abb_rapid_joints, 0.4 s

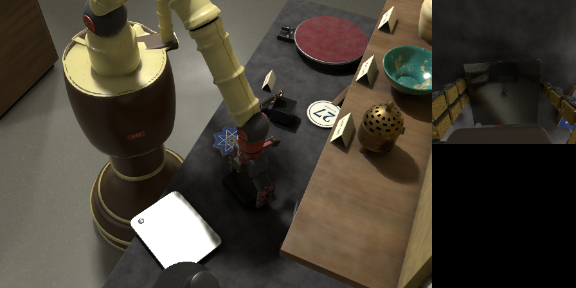R joints -27 26 33 85 0 36 100, 560 266 15, -1 0 -100, -96 -27 0, 132. Torso joints 252. Camera 1221 -54 1167, -58 20 -79, 33 94 -1
MoveAbsJ [-26.5,25.7,33.1,84.9,0.5,36.2,100.2], vmax, fine, tool0;
g_MoveTo 131.6;
Set_torso [252.0];

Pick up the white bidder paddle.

MoveAbsJ [-27.9,22.0,31.5,86.3,0.4,40.2,100.6], vmax, fine, tool0;
g_MoveTo 91.5;
